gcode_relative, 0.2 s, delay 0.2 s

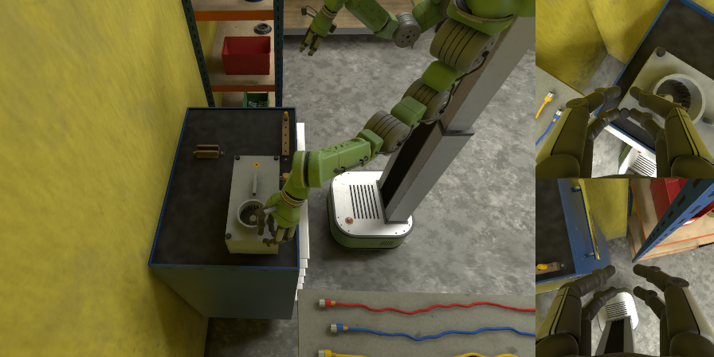R 431 -194 182, 39 -9 -91, -21 -98 1, 24, tips 18 -20 147, 18 20 147, -18 20 146, -18 -20 147. L 570 582 145, 36 21 -91, 50 -87 0, 11, tips 18 14 146, 18 -13 146, -18 -14 147, -18 14 146. Base. Camera 542 920 926, 4 -55 -83, -100 -2 -3

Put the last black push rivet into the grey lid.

T1 G91 G1 X0.0 Y0.0 Z0.0 A0.0 B0.0 C0.0 S23.3
T2 M100 (ring) 0.0 -1.0 0.0
